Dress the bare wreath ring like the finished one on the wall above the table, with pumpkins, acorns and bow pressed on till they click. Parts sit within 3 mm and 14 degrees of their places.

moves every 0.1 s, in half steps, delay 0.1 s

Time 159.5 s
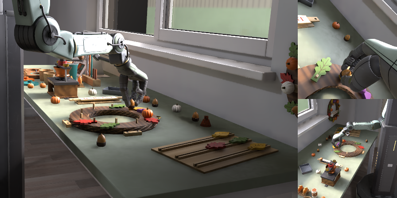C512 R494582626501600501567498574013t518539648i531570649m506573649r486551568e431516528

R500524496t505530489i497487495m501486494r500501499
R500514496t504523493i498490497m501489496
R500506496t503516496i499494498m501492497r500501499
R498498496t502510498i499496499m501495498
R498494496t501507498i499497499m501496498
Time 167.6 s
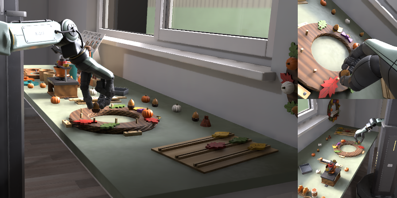C512 R467573573500600499584500554016t519538649i530573650m508574650r486552568e401511478

R494514496
R494516496502500500500
R498514498
R500512500
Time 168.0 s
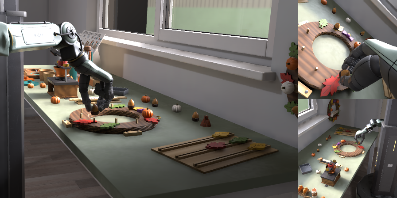C512 R466576572500600500584500554016t519538649i530573650m508574650r486552568e401511477

R500510502
R500510502
R500510500
R500506500
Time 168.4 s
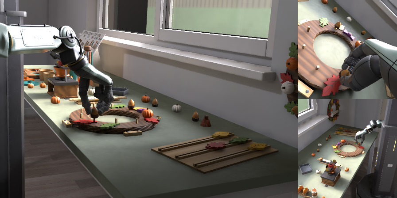C512 R466579572500600500584500554016t519538649i530573650m508574650r486552568e401511477

R500502500
hold
hold
R500506500t501509497i500495498m500496498r500499501
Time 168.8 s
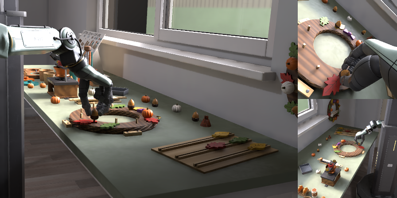C512 R466579572500600500584500554016t519538649i530573650m508574650r486552568e401511477

R500512500t501518494i499491497m500492496r500499502
R500516500t503527490i498487495m500487494
R500514500r500501500
R500518500t503528489i497487495m499486494r500501499
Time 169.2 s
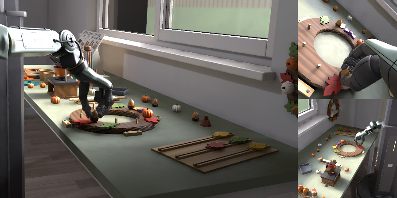C512 R466581572500600501584499554014t519540648i531572649m508574649r486551569e401511477

R500522500t504531488i497485495m499484493r500501498
R500528500t505536485i497484494m499483492
R500532498t506537484i497483494m499482492
R500532498
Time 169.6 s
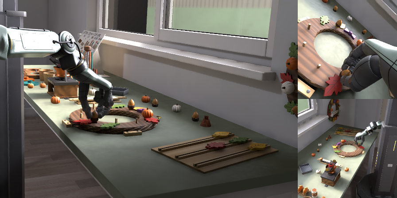C512 R466582572501600501584498554014t518539648i530570649m507573648r486552567e401511478

hold
hold
R500520496t506536485i498486494m501484494
R500510496t505529490i499490496m501488496r500500499
R500504496t504521493i499493497m501491497
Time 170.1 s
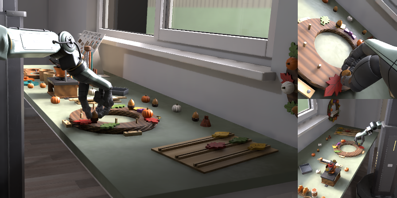C512 R466582572501600501584499554014t518539648i530570649m507573649r486552567e401511477

R500498498t502514496i499496499m501494498
R500494498t501509498i499498500m501496499
R500490498t501505499i499499500m501497499
Rt500504499m500497499r500500501
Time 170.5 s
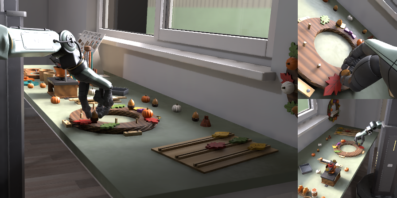C512 R466581572500600500584500554016t519539648i531572650m508574650r486552567e401511477

Rt500503499r500499502
Rt500502499i500498499m500497499r500499504
Rt500502500m500498500r500498504
Rt500501500i500499500m500499500r500499502
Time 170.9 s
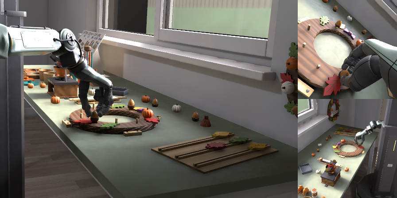C512 R466580572500600500584500554016t519538648i531573650m508573650r486551570e401511477

R500504500i499500500r500500499
R500508500t500500499m500500499r500501497
Rt500499500i500501500m500501500
Rt500499500i500501500m500502500
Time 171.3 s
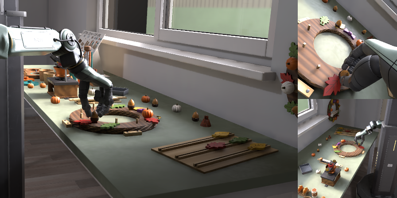C512 R466581572500600501584500554017t519537648i530573650m508574649r486551569e401511477

Rt500499500i500502500m500502500
Rt500497500i500503500m500503500
Ri500503500m500503500
Ri500503500r500500502
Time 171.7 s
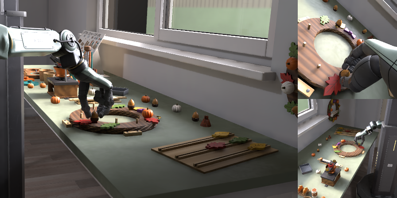C512 R466581572500600500584500554023t519535648i530576650m508577650r486551568e401511477

R500496500r500498506
R500474500r500497508
R500456500500496500500r500498508
R500466500498484500500i501500500
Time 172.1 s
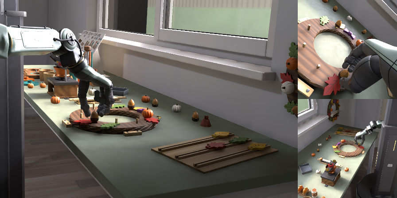C512 R466577572500600501584500555026t519534648i530578650m508578650r487548575e400511477

R500484500500474500500r500500503
R500494500500482500500
R500498500500494500500r500500501
hold
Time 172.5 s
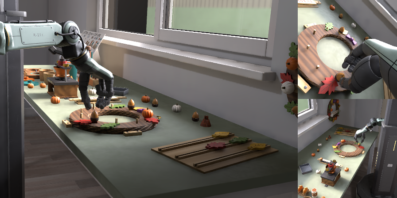C512 R466574572500600500576500565026t519534648i531578650m508578650r487548579e397510478

hold
hold
B499500506
B498500518
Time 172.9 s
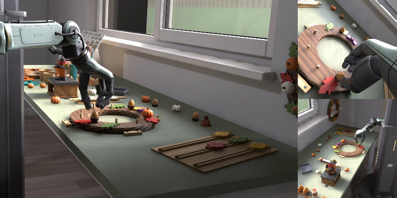C512 R465574572500600500575500566026t519534648i531578650m508578650r487548579e397510478

B497500530
R500500502 B496500540
B495500549
B494500555
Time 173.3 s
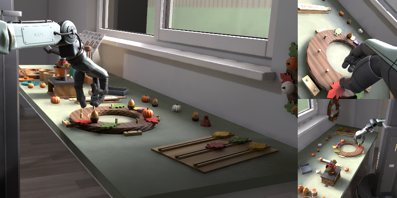C512 R458574580500600500567500574026t519534648i531578650m508578650r487548579e401510479

B494500558
B494500558
B494500556
B495500551
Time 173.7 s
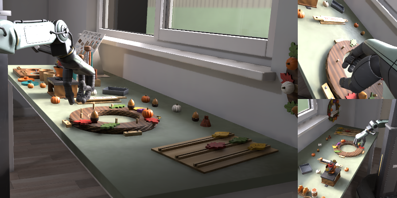C512 R445574591500600500552500585026t519534648i531578650m508578650r487548579e407510480

B496500543
B496500534
B497500523
B499500511
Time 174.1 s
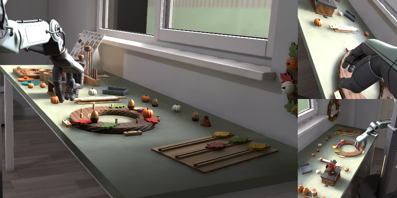C512 R436574596500600500543500590026t519534648i531578650m508578650r487548579e411510482

hold
hold
hold
hold
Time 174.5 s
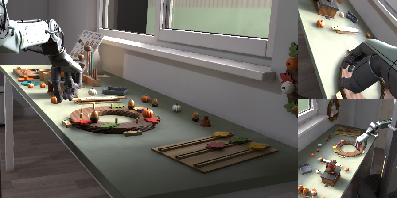C512 R436574596500600500542500591026t519534648i531578650m508578650r487548579e411510482

hold
hold
R500498500e500506500
Re500514500
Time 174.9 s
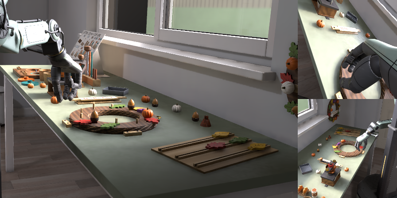C512 R436573596500600500542500591026t519534648i531578650m508578650r487548579e411511482

Re500520498
Re500526500
Re500530500
Re500534500
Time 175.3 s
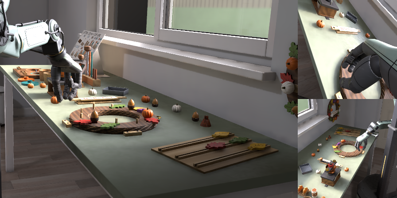C512 R435574596500600500542500591026t519534648i531578650m508578650r487548579e411516482

Re500538502
Re500542504
Re500544504
Re500544506
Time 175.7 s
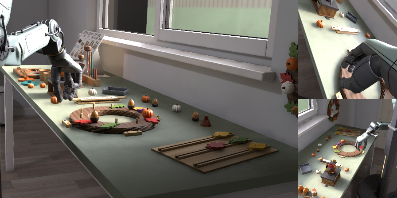C512 R436573596500600500542500591026t519534648i531578650m508578650r487548579e411525482

Re502544508
Re502542508
Re502538510
Re502536510
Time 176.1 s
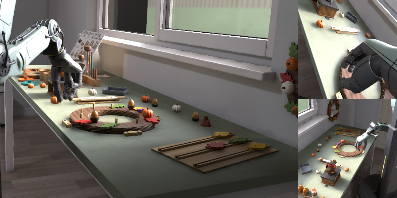C512 R436573596500600500542500591026t519534648i531578650m508578650r487548579e412534484

Re500532508
R500502500e500524508
Re500518506
hold
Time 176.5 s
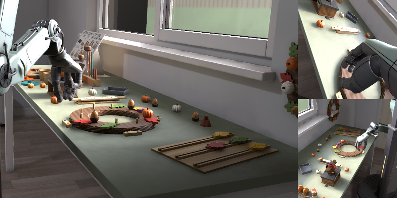C512 R436574596500600500542500591026t519534648i531578650m508578650r487548579e412540485

hold
hold
hold
hold
R524500515500510500500t500496500i500504500m500504500
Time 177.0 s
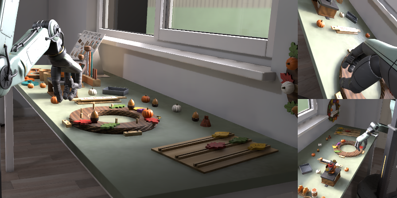C512 R436574596500600500542500591026t519534648i531578650m508578650r487548579e412540485

R553500533500522500500t500493500i500508500m500508500
R579500544500532500500t500490500i500510500m500510500
R597502548500540500500t500489500i500511500m500511500
R607500545500542498500m500507500
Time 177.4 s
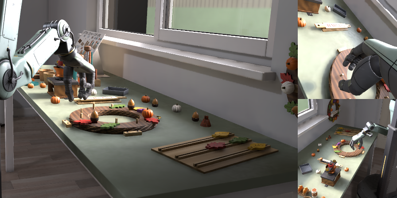C512 R452574605499600500562500578046t519524648i531589650m508589650r487548579e412545501

R611500537500542498500
R613500527500542498500
R617498519500542498500
R616498509500542498500
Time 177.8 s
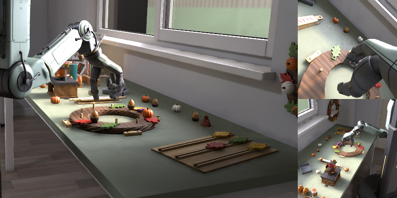C512 R477574611499600500584501554054t519520648i531593650m508593650r487548579e418547520

R616500501500542496500
R616500493498542496500
R616500485498540498500
R615500475500540498500
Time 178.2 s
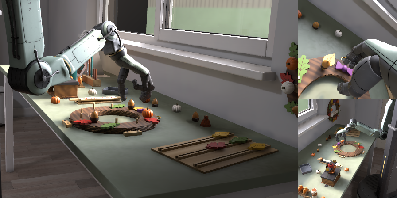C512 R503574610499600500597501526054t519520648i531593650m508593650r487548579e427546533

R613500467500540498500
R611498459500540496500
R607498453500542496500
R603500445498542498500
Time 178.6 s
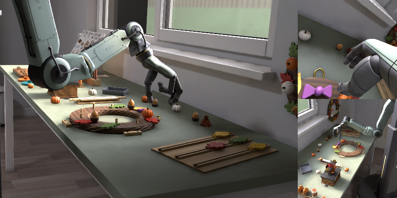C512 R528574601499600501600501494054t519520648i531593650m508593650r487548579e439543541

R599500440498540498500
R596500434500538498500
R592500426500538498500
R586500420498540498500
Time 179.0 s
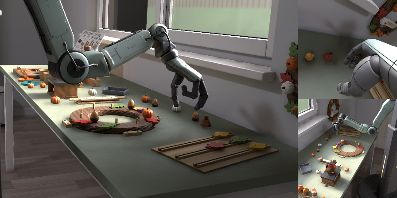C512 R550574587499600501594501465054t519520648i531593650m508593650r487548579e452539545

R582500418498540498500
R578500414498538498500
R572500408498538498500
R566502404498538498500
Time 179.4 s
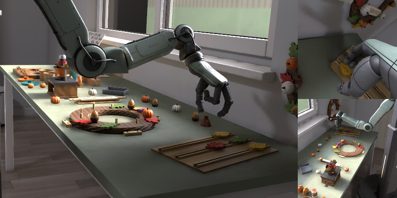C512 R567574568499600500579501439054t519520648i531593650m508593650r487548579e465533545

R560506406500536498500
R544518429500528498500
R525530457498516498500
R510524482498506500500
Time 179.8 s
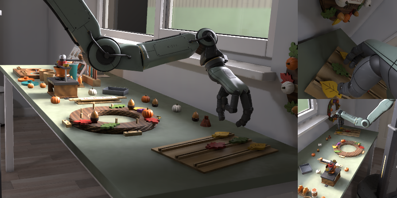C512 R577577552500600500564500423054t519520648i531593650m508593650r487548579e474528542

hold
R498500500
hold
hold
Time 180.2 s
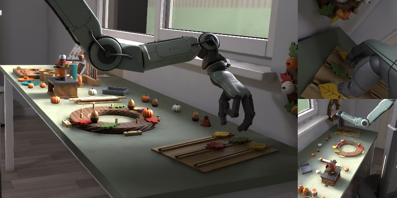C512 R577578551500600500564500423054t519520648i531593650m508593650r487548579e474528542

hold
hold
R500500502
hold
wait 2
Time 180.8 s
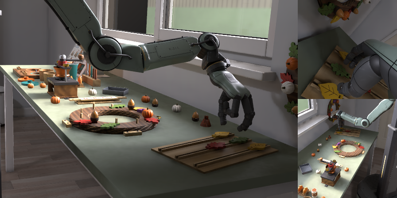C512 R577578551500600500564500423054t519520648i531593650m508593650r487548579e474528542

R516506492500502498500t501503500i500496500m500497500
R530516483t501504500i499498500m500499500
R528522485t501509499i499496499m500497499r500501498
R520526491t500501500i500499500m500498500r500500501
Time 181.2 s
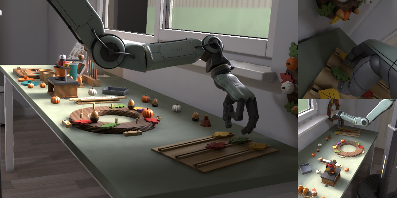C512 R582582549500600500563500423047t520524648i530590650m508591649r486548579e478526542

R508526496t500503500i500497500m500498500r501500500
R502522498t499497501i500500501m500500501r500500501
R500520500
R500520500t500498500i500501500
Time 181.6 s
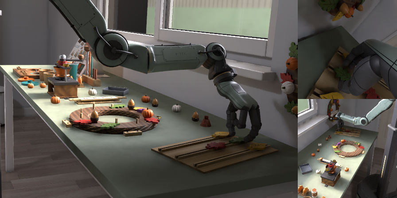C512 R583587549500600500563500423047t519524649i530589650m508590650r487549579e479525542

R500512500
hold
hold
hold
hold
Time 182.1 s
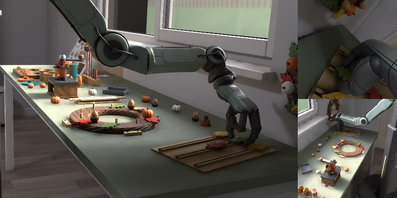C512 R583589549500600500563500423047t520523648i530589650m508590650r487549579e479525542

Rt500503500i500496500m500496500
Rt500507500i500493500m500493500
Rt500510500i500490500m500490500
Rt500511500i500490500m500489500
Rt500502500i500499500m500499499
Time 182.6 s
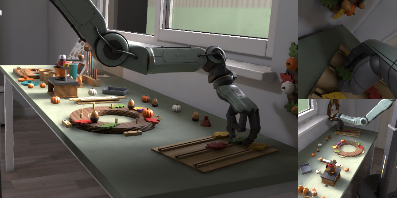C512 R583589549501600500563500423036t520528649i531583650m508583651r487549579e479525542

Rt501508498i499498499m500498498r500500498
Rt501515496i499496498m500495497r500500496
Ri499494498
Rt501516496i499491498m500490497r500500497
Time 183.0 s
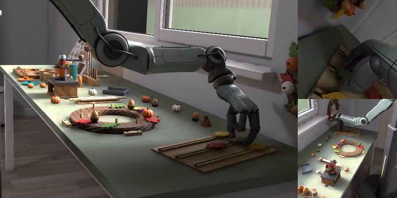C512 R583589549500600500563500423035t520529649i531583650m508584650r487549577e479525542

Rr500500497
Rr500500497
Rr500501497
Rr500501497
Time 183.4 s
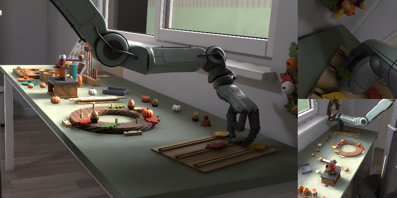C512 R583589549500600500563500423035t520529649i531582650m508583650r487549573e479525542

R500486500
R498458500r500501497
R488436506500496500500
R468432515500490500500
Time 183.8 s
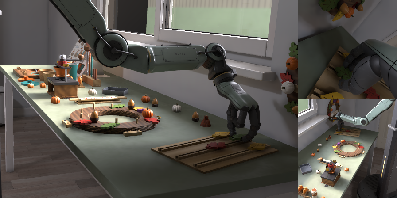C512 R583582549501600500564499423035t520529649i531582650m508583650r486550569e478526542

R451436521500488502500m499492497r500501498
R433452532500482502500
R415476542500474502500
R399492547500470502500
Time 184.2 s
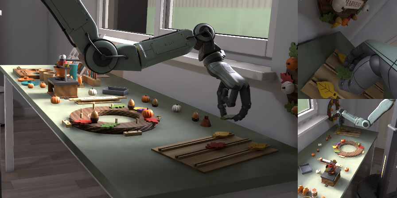C512 R571570555501600500573499431035t520529649i531582650m508583650r486551567e465534541

R389498551500468502500
R383502553500466502500
R385502555500466502500
R385502555500466502500
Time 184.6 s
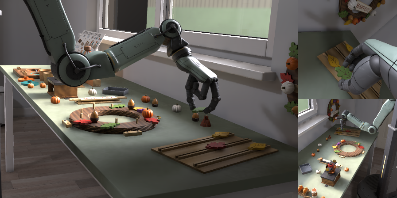C512 R546569566501600500587499451035t520528649i530582650m508583650r486551567e444543537

R385502553500466502500
R383502553500466502500
R383504555500466502500
R385504555502466504500
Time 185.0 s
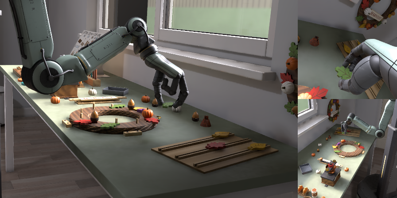C512 R521569578502600499597498475035t520528649i530582650m508583650r486551567e427547529

R385502553502466504500
R385502553500466502500
R383502555500464502500
R383502555500464504500
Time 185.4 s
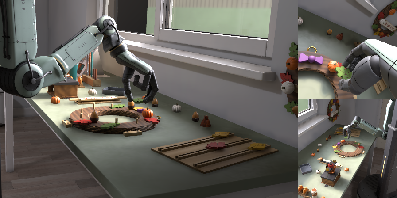C512 R495569589502600499600498501035t520528649i530582650m508583650r486551567e418547520

R385502553500466504500
R385502553502466504500
R385502555502466504500
R385506553500466504500
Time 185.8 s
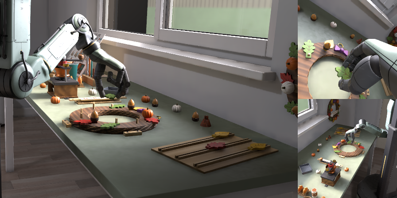C512 R470569601501600500596499527035t520528649i530582650m508583650r486551567e416547514

R387512553500466504500
R407526544500472502500
R441544528502482502500
R470544513502490504500
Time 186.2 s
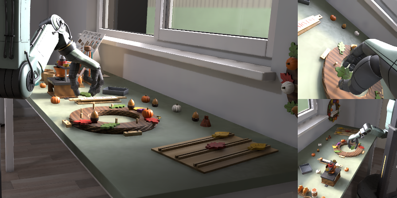C512 R448573611502600499588499548035t520528649i530582650m508583650r486551567e418547512

R490524504
hold
hold
hold
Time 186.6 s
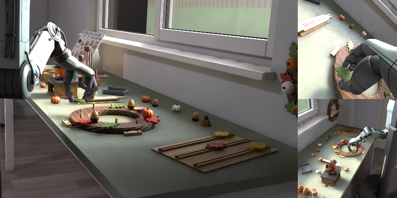C512 R446578612500600500587500550035t520528649i530582650m508583650r486551567e418547511

R498510500500498500500
R496518498
R496516498500498500500
R498512500
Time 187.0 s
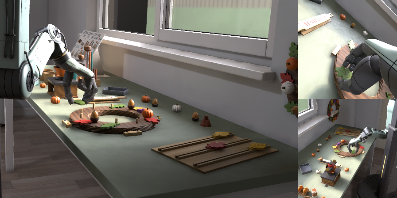C512 R445580612500600500586500551035t520528649i530582650m508583650r486551567e418547510

R500510502
R500510500
R500510500
R500508500
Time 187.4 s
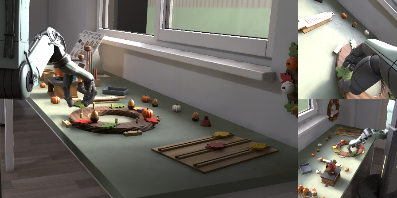C512 R445583612500600500586500551035t520528649i530582650m508583650r486551567e418547509

R500504500
Rm500493498
hold
hold
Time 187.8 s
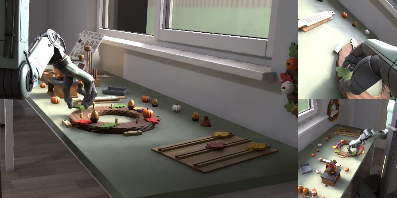C512 R445584612500600500586500551035t520528648i530582650m508583650r486551567e418547509

R500492500
R500484500
R500482500
R500484500
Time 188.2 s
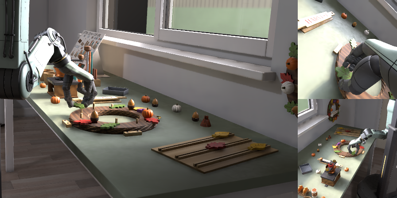C512 R445581612500600500586500551035t520528648i530582650m508583650r486551567e418547510

R500484500
R500484500
hold
R500498500
